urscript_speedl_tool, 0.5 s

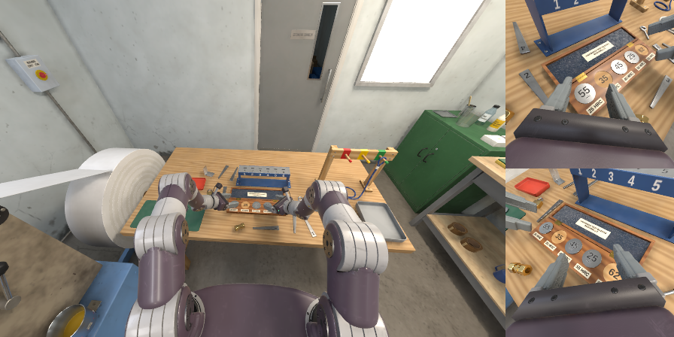R 106 769 549, -53 58 62, 76 -1 65, 84. L -115 779 569, 62 60 51, 63 0 -77, 64. Base. Camera 1703, 0 68 73, 100 0 0

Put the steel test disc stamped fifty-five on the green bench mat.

speedl(in_tool([0.000, 0.000, 0.000, 0.00, 0.00, 0.00]), a=5) # right
rq_move(27) # right
speedl(in_tool([-0.043, -0.005, 0.056, 0.00, 0.01, 0.01]), a=5) # left
rq_move(81) # left
set_base([0.000, 0.000, 0.000])
